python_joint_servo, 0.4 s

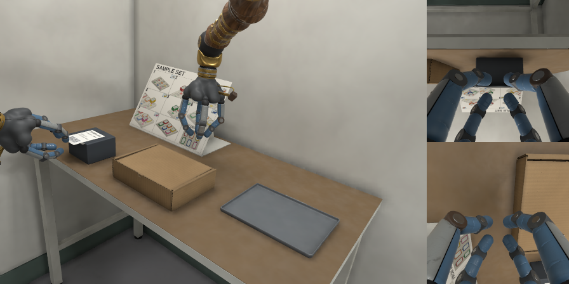R joints 25 73 -108 58 89 -69 -82, 782 -182 935, -9 2 -100, -46 89 6, 32, tips 0 -26 179, 26 0 179, 0 26 179, -26 0 179. L joints 94 49 -145 110 -35 -32 32, 565 207 882, 80 -26 -54, -14 79 -60, 36, tips 0 28 179, 27 0 179, 0 -28 179, -28 0 179. Torso joints 560. Base. Camera -150 -555 1319, 87 30 -38, 36 -93 9
right.servo_j([0.438, 1.270, -1.889, 1.019, 1.545, -1.205, -1.431])
right.gripper.move(0.032)
right.move_thumb(0.000, -0.026, 0.179)
right.move_index(0.026, 0.000, 0.179)
right.move_middle(0.000, 0.026, 0.179)
right.move_ring(-0.026, 0.000, 0.179)
left.servo_j([1.638, 0.847, -2.529, 1.912, -0.605, -0.550, 0.559])
left.gripper.move(0.036)
left.move_thumb(0.000, 0.028, 0.179)
left.move_index(0.027, 0.000, 0.179)
left.move_middle(0.000, -0.028, 0.179)
left.move_ring(-0.028, 0.000, 0.179)
torso.move(0.560)
base.move(0.000, 0.000, 0.000)

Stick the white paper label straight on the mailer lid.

right.servo_j([0.438, 1.270, -1.889, 1.018, 1.546, -1.205, -1.432])
right.move_thumb(0.000, -0.026, 0.178)
right.move_ring(-0.026, 0.000, 0.178)
left.servo_j([1.588, 0.825, -2.478, 1.869, -0.593, -0.539, 0.561])
